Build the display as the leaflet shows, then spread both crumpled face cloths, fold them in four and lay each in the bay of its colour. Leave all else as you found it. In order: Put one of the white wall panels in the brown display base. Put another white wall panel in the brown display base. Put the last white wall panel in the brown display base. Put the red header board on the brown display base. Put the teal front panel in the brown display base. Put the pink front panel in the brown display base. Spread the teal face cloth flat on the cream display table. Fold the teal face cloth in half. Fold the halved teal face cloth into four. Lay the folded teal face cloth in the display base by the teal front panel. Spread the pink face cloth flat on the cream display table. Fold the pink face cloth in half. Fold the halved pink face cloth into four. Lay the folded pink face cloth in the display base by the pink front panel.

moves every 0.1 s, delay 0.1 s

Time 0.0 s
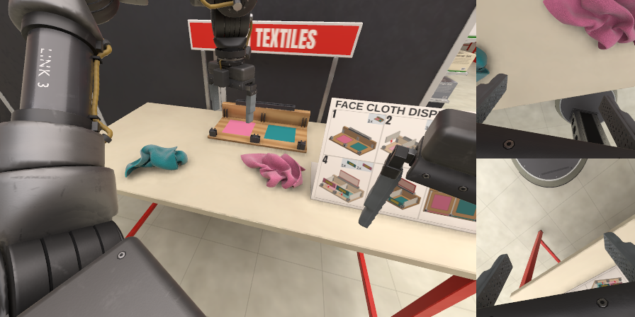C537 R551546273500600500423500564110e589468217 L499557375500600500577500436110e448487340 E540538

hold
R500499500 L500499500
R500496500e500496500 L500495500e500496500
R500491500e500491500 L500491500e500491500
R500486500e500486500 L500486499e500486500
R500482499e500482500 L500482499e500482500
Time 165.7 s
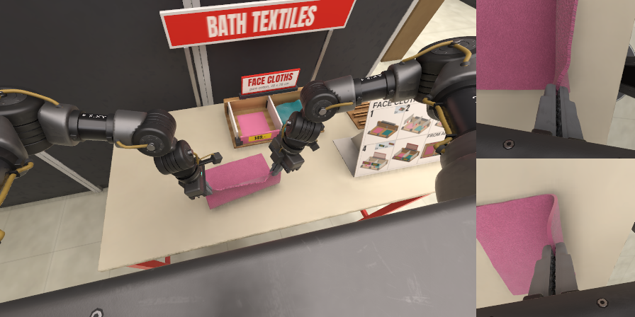C558 R533652333477596487542497409003e604557337 L479652316527596498518493402003e404563310 E488558

R488515538495508498500 L489516537492492499500
R490522533497504498500 L490522532494495499500
R491526529498502499500 L491525528495498499500
R492529526498501499500 L491527526496500498500
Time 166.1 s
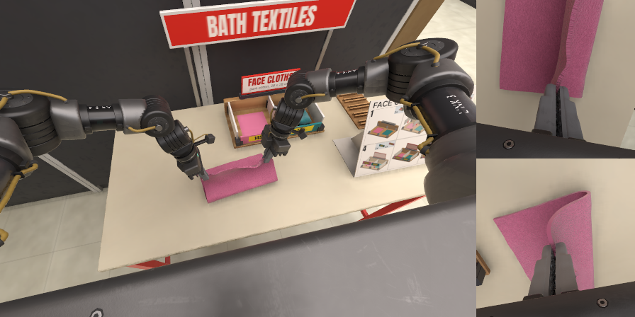C558 R528659348478596482532490406003e594560340 L474659331530595490528481406003e405565310 E488558

R492528525498500499500 L492528524496500498500
R493526522498500499500 L493526522496500499500
R494523519499500499527 L494523519497500499527
R497514512 L496513512498500500500
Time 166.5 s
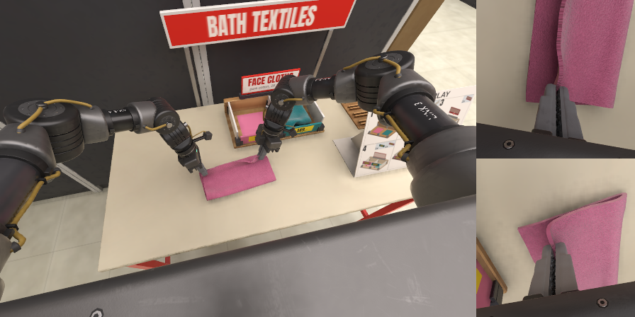C558 R525670358479596479532486406003e582567342 L471670340532593484527475407003e413571311 E488558

L499505504
R499499500500500500500
hold
hold
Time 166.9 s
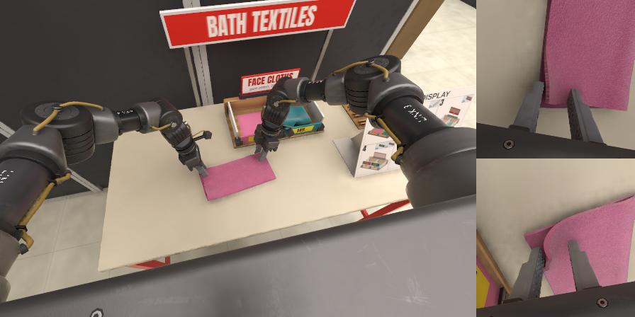C558 R524672360480596478532486406030e577570342 L470672342532593483527474407030e417573312 E488558

L499500501
hold
hold
hold
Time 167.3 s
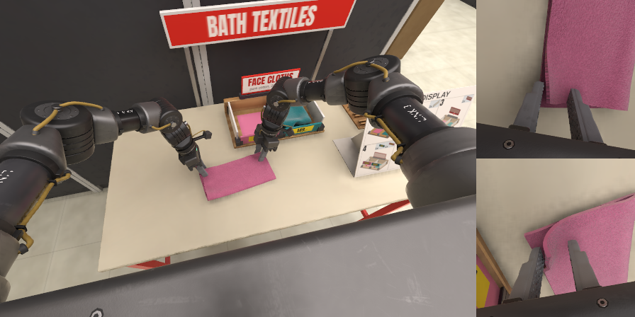C558 R524672360480596478532486406030e577569342 L470672342532593483527474407030e417573312 E488558

hold
R499488503 L499487503
R497475505501499500500e503481504 L497473505
R490468502503493500500e496474507 L488464501501500501500
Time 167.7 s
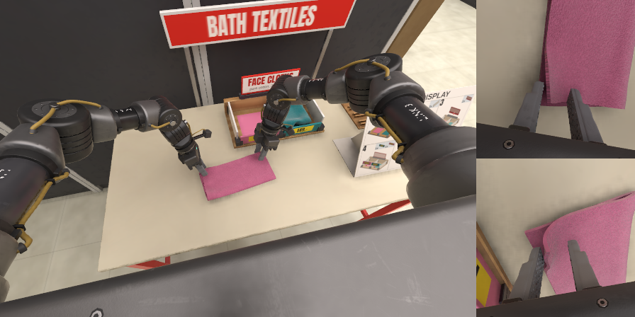C558 R524669361480596479532486406030e577569342 L470669343532593483527474407030e417572312 E488558

R482472495505486499503 L478466491501500503500
R472483487507478499500 L465472480502500505500e459474491
R466494481509472499504 L455478471503500506500e451476484
R463501477509469498500 L448482465504500507500e448478480
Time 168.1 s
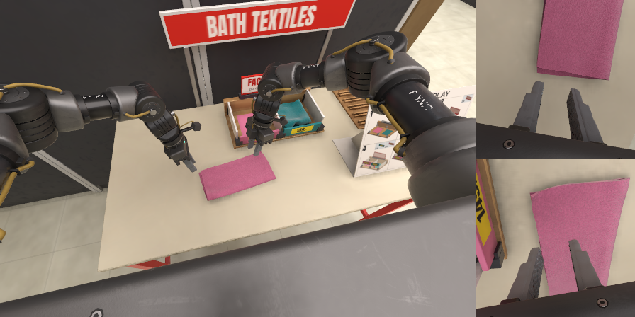C558 R517660359484597482548492413032e573559344 L462657340528595485528477407030e405562311 E488558

R462501477509469498500 L446482463504500508500
R464502477508469497500 L445482462503500508500
R464500478507469497504 L445480462503500508500
R464501477506468496500 L445481462503501508500
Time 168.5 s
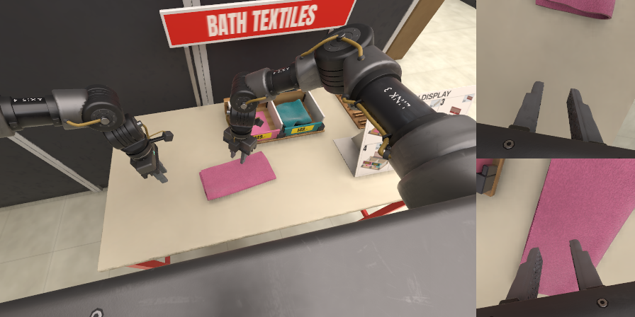C558 R503660350493599489581499441034e557556344 L441649326518598491530486406030e384553301 E488558

R464501477506468495500 L445481462504501508500e460479465
R464501477505469495500 L445482462504500508500
R463501478504469494503 L447482464503500508500
R464502477503469494500e448506478 L457486469502500507500
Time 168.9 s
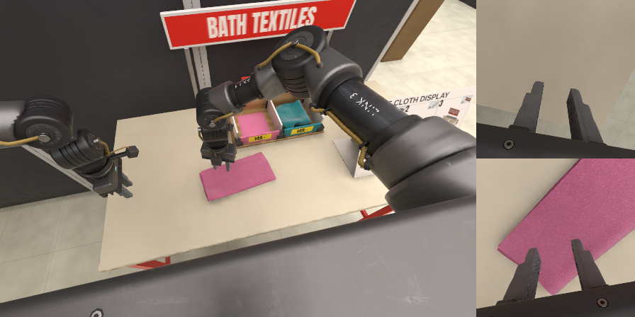C558 R486662340504600497599496487041e535555340 L416642308506600498531496405030e367546285 E488558

R465500478503470494500e453510476 L468488478502500505500
R472501482502475495500e464512479 L483494488
R480500488501482496500e471507482
R490501494501491498500e485505490 L501501500499500501500
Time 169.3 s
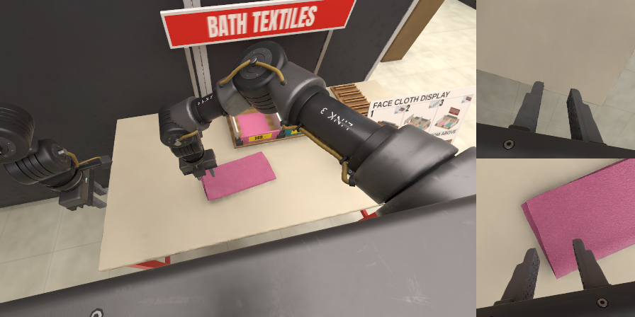C558 R474661332512599503596487525041e517557331 L405637301500600500531500405030e358542273 E488558

R497500498500497499500
hold
R501500500500500500500
R500499500
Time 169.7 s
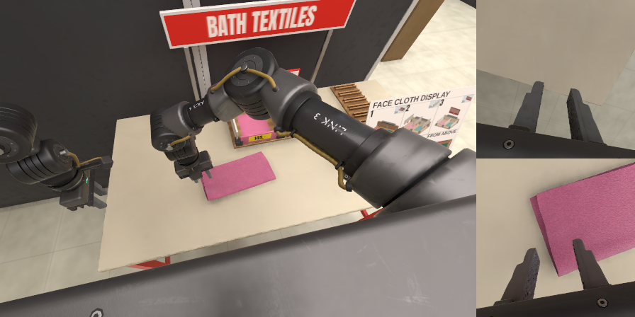C558 R472662331514599504594486530041e512559328 L405637300500600500531500405030e358542273 E488558

R501504500500499501503
R503514500500498502500
R504523500500497503500e509522502
R503526500499497503500e511529501
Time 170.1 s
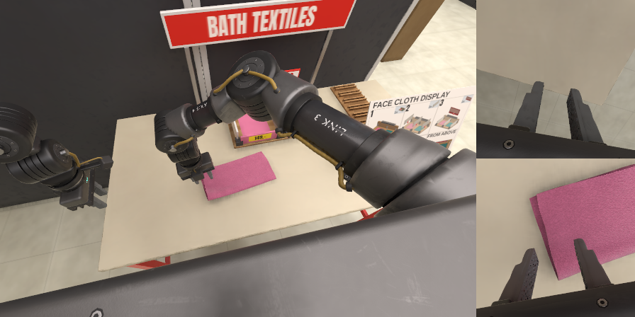C558 R472664331512599504594487532044e514560328 L405637301500600500531500405030e359542274 E488558

R502526500e509530498
R502524500500499501500e506527496
R500517500e503519495
Re501510497
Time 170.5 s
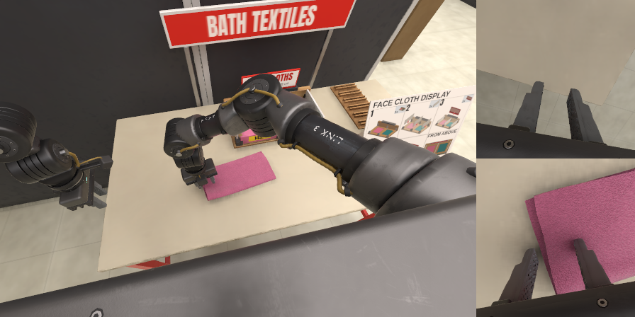C558 R473675331510599504593490535044e517571327 L405637301500600500531500405030e358542273 E488558

R501502500501500499489
R504501501
R506501502501500498479
R506500502501500497500
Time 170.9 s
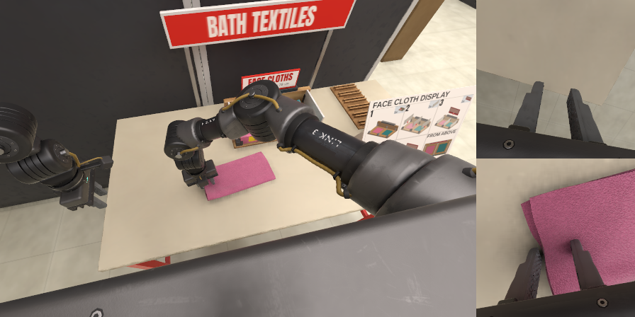C558 R474676331511599505593488535029e516574327 L405637301500600500531500405030e358542274 E488558

R506501501501500497490
R507501502501500497490
R506501502501500498493
R505501502500500498493
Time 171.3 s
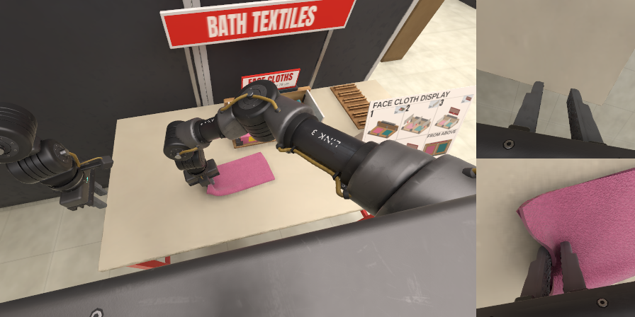C558 R476676332515599507592483534008e516574326 L405637301500600500531500405030e358542274 E488558

hold
hold
hold
hold
R507490502499500503500
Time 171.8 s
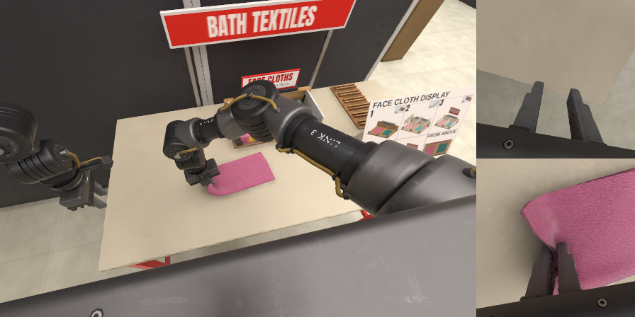C558 R477676332516598506592483535007e516574326 L405637301500600500531500405030e358542274 E488558

R512477504498500507500
R517466507497501510500
R521462508495500512500
R526462510494500513500 L501499500
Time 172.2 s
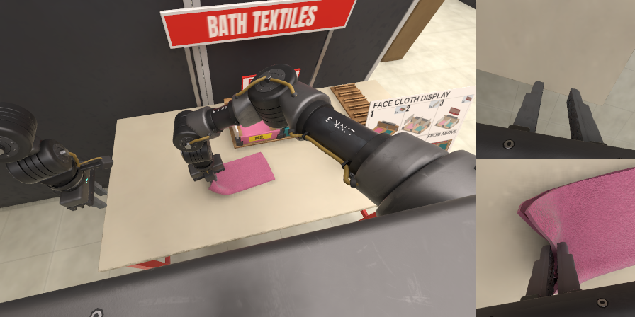C558 R481668333508600504593491535006e527568334 L405637301500600500531500405030e359542273 E488558

R530465511494500515500
R535471513493500517490
R540478514492500519500
R543489515492500519500
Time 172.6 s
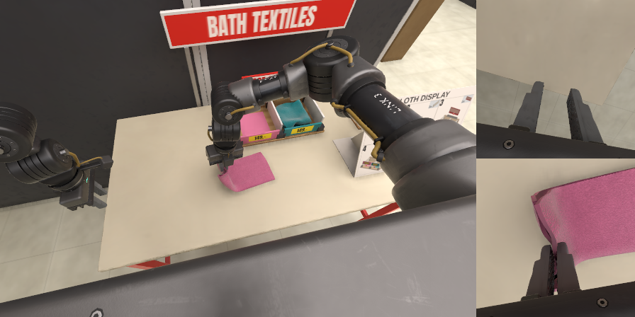C558 R492654338488599497593512535006e556560344 L405637301500600500531500405030e359542273 E488558

R543497515493500519500
R538505513493500518500e572511485
R531511511494500516500
R529518511495500515500
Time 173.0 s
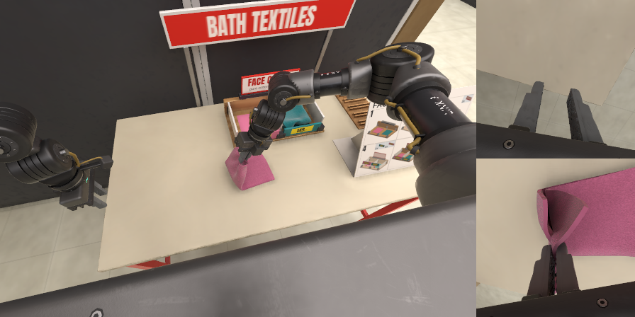C558 R508652344464592487587538532005e588563341 L405637301500600500531500405030e358542273 E488558

R530523511494500516500
R530525511494500516500
R528526510495500515500
R522525508495501513500
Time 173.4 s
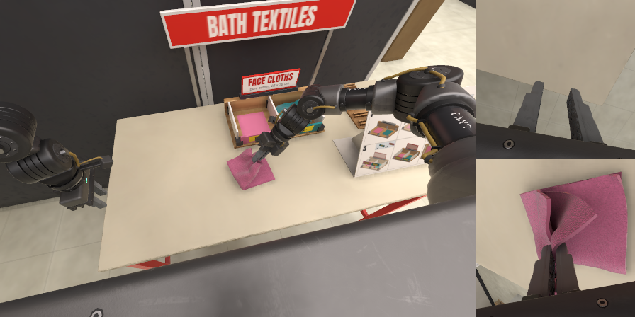C558 R519659348448583480578556529005e604571334 L405637301500600500531500405030e358542273 E488558

R516521506496501511500
R509513503498500507500
R503505501
hold
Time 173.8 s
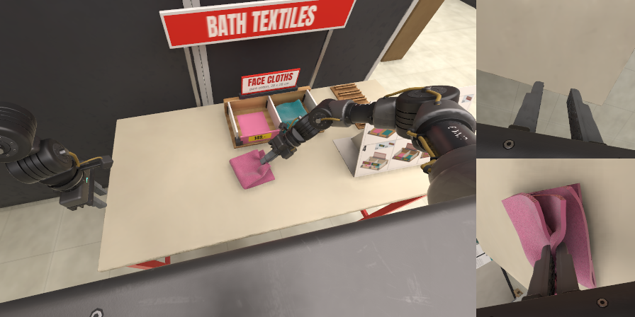C558 R528669351434571476567570525005e607578330 L405637301500600500531500405030e358542273 E488558

hold
hold
hold
R507501503
R513502505
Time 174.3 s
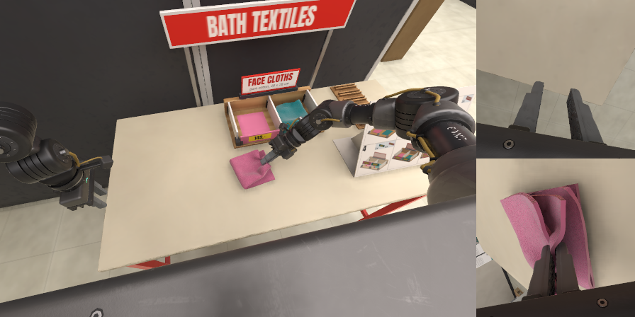C558 R528669351434571476566570525005e607579330 L405637301500600500531500405030e358542273 E488558

R517503506
R516503505500500500523
R510502503
R504500501
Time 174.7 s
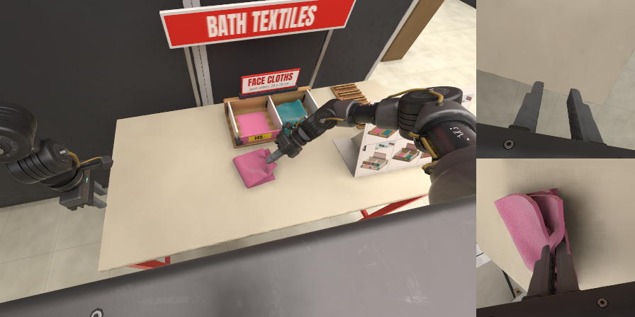C558 R534670353434571476567570525005e608578329 L405637301500600500531500405030e358542273 E488558

hold
hold
hold
R501499501
R508493503
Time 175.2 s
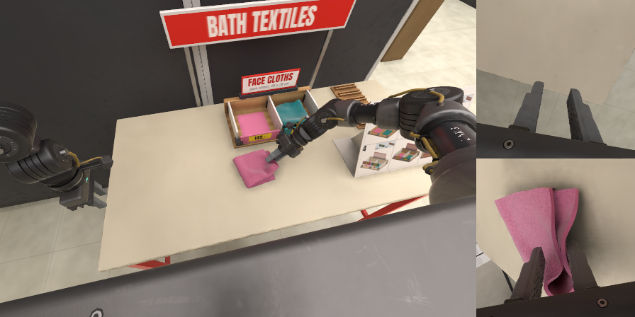C558 R534670354434571476567570525028e609578329 L405637301500600500531500405030e358542273 E488558

R515487506
R521482507
R522480508
R517478506501500496500
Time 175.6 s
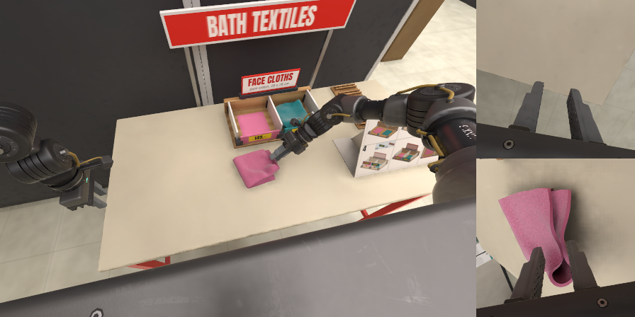C558 R538667355434571476567570525028e612575329 L405637301500600500531500405030e358542273 E488558

R507476502503500491500
R492475497505500485500
R480478492507500480505
R469487489509499476500e470477522
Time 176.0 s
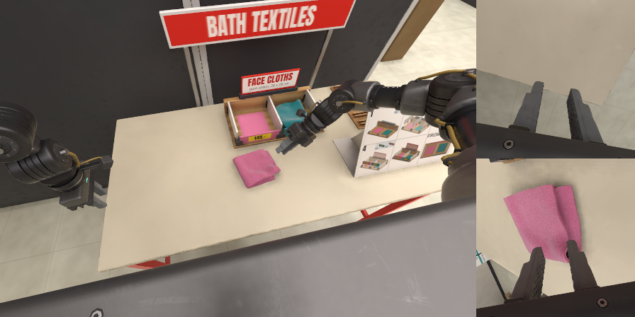C558 R543657357442579479574562527028e616566329 L405637301500600499531500405030e358542273 E488558

R464498487509499474508e450482529
R459506485509500473500
R456509484510500471505
R453508483511500470500
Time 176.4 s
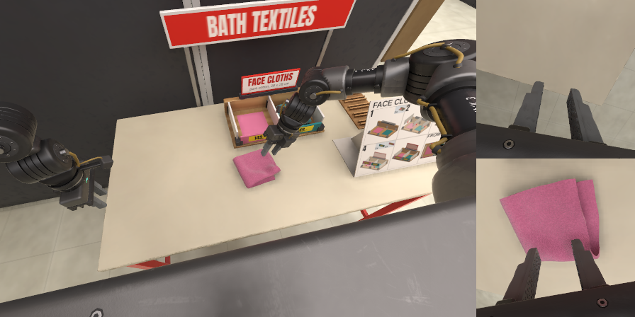C558 R529654352473596490590529533038e598558339 L405637301500600500532500405030e358542273 E488558

R455507483511500471503
R462505485509500476500
R473504489507500482500e422496492
R486502494504500490500
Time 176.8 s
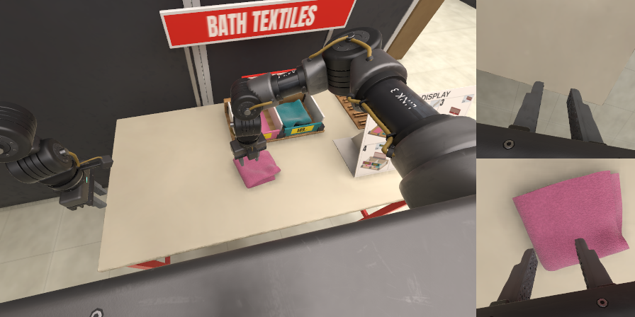C558 R514657346507600503594492535046e557558344 L405637301500600499531500405030e358542273 E488558

hold
hold
hold
hold
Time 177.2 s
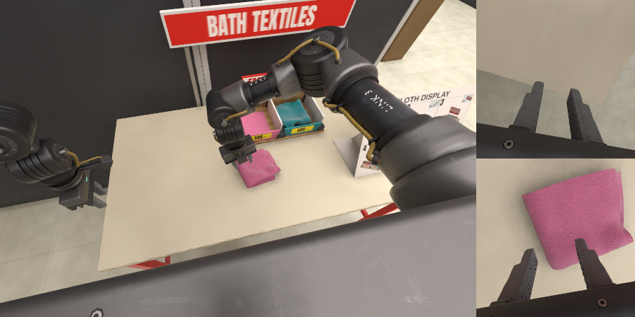C558 R508658344520598508592479534046e544557342 L405637301500600500531500405030e358542273 E488558

R500512499500497500500
R501523498499495500500
R502530498499495500500
R502530499500496501500
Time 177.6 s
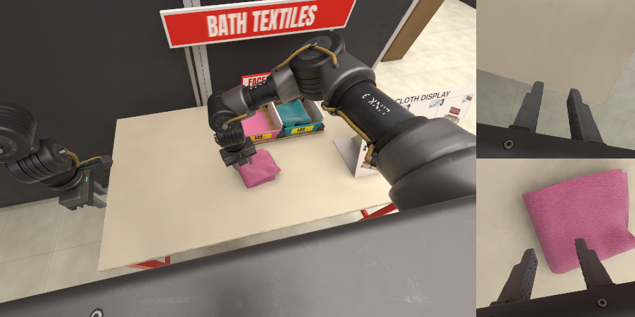C558 R509662344519598508590479537046e544560342 L405637301500600500531500405030e359542274 E488558

R502529499
R501524499500499500500
R499514499
R500506499500500499488
